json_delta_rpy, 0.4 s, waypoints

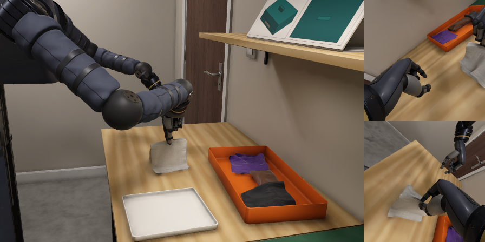R 467 -19 103, 1 -1 -100, -6 100 -1, 0, tips 15 37 124, 17 51 125, 6 45 63, -10 43 56, -22 42 51. L 507 200 117, -2 -24 -97, -97 23 -4, 10, tips 15 -29 124, 16 -65 126, 6 -44 74, -10 -40 66, -22 -39 60. Base. Camera 265 -1173 520, 20 94 -28, 98 -20 2

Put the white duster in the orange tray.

{"right": {"position": {"x": 13.3, "y": -8.1, "z": 91.3}, "rotation": {"roll": 0.0, "pitch": 0.1, "yaw": 0.0}, "thumb": {"thumb_x": 2.0, "thumb_y": 19.8, "thumb_z": -7.5}, "index": {"index_x": 4.0, "index_y": -18.3, "index_z": -8.3}, "middle": {"middle_x": 0.0, "middle_y": 0.0, "middle_z": -0.1}, "ring": {"ring_x": -0.1, "ring_y": 0.2, "ring_z": -0.2}, "little": {"little_x": 0.3, "little_y": 0.0, "little_z": 0.0}}, "left": {"grip": 0.11, "thumb": {"thumb_x": 0.0, "thumb_y": -0.1, "thumb_z": 0.0}, "index": {"index_x": -0.1, "index_y": 0.2, "index_z": 0.0}, "middle": {"middle_x": -0.2, "middle_y": 0.3, "middle_z": -0.6}, "ring": {"ring_x": -0.2, "ring_y": -0.3, "ring_z": -0.5}, "little": {"little_x": 0.3, "little_y": 0.0, "little_z": 0.1}}}
